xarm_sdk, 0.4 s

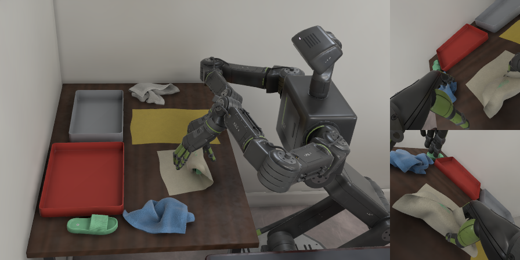R 409 -46 865, 4 1 -100, 99 11 4, 20, tips 17 22 126, 21 59 126, 3 55 126, -13 52 123, -27 51 110. L 440 125 950, -10 0 -100, -100 0 10, 96, tips 15 10 124, 21 -104 125, 4 -104 125, -12 -105 122, -27 -99 105. Base. Camera 640 1390 1935, -12 -82 -56, -99 11 6
right.set_servo_cartesian([408.7, -46.4, 864.8, 177.9, -0.4, 96.3])
right.set_gripper_position(175)
right.move_thumb(16.6, 22.1, 125.8)
right.move_index(21.3, 58.9, 126.3)
right.move_middle(3.2, 54.9, 126.1)
right.move_ring(-13.0, 51.6, 122.9)
right.move_little(-27.4, 50.6, 109.6)
left.set_servo_cartesian([439.7, 125.2, 950.4, 174.4, -0.2, -89.9])
left.set_gripper_position(850)
left.move_thumb(14.5, 10.5, 123.5)
left.move_index(20.9, -103.8, 124.9)
left.move_middle(3.7, -104.2, 125.1)
left.move_ring(-12.1, -105.1, 121.8)
left.move_little(-26.9, -99.5, 104.8)
base.move(0.0, 0.0, 0.0)

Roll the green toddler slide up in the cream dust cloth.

right.set_servo_cartesian([410.6, -46.7, 862.7, 188.6, -1.8, 96.0])
right.set_gripper_position(42)
right.move_thumb(15.6, 40.2, 121.8)
right.move_index(20.4, 51.6, 123.7)
right.move_middle(3.7, 50.3, 124.2)
right.move_ring(-12.4, 48.7, 121.8)
right.move_little(-27.1, 51.4, 109.6)
left.set_servo_cartesian([439.6, 125.4, 950.5, 174.5, -0.2, -89.9])
left.set_gripper_position(848)
left.move_thumb(14.6, 10.0, 124.3)
left.move_index(20.9, -103.8, 125.1)
left.move_middle(3.7, -104.5, 125.1)
left.move_little(-27.6, -102.8, 102.7)
base.move(-0.1, 0.0, 0.0)
